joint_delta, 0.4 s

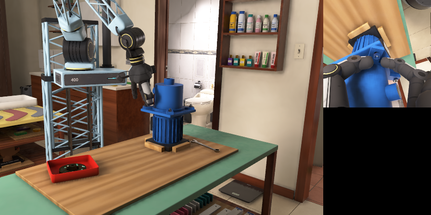R joints 35 37 52 123 -26 31 -133, 589 145 996, 1 27 -96, -97 25 6, 14, tips 0 -20 158, 30 122 159, 0 17 160, -30 122 159. Torso joints 565. Base. Camera 1687 -441 1240, -84 50 -21, 51 86 2

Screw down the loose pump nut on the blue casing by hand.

R524499515524498438490499t500500500i500502498m500500500r500502498 B500500500
